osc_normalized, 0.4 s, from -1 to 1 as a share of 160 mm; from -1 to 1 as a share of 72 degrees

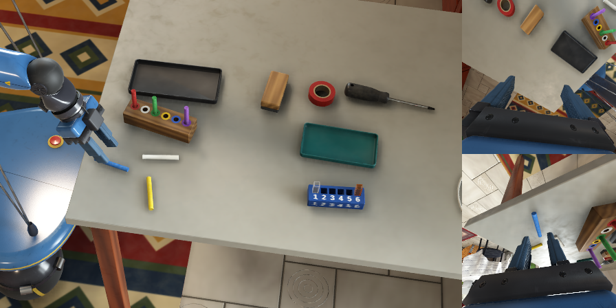R 439 -186 55, 49 -3 -87, 7 100 0, 34. L 601 215 271, 2 0 -100, -84 -54 -1, 94. Camera 913 -1014 1424, -13 54 -83, 96 29 4

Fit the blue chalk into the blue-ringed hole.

[0.000, -0.001, -0.016, -0.004, -0.002, 0.000, 0.28, 0.000, -0.001, 0.000, 0.000, 0.000, 0.000, -1.00]
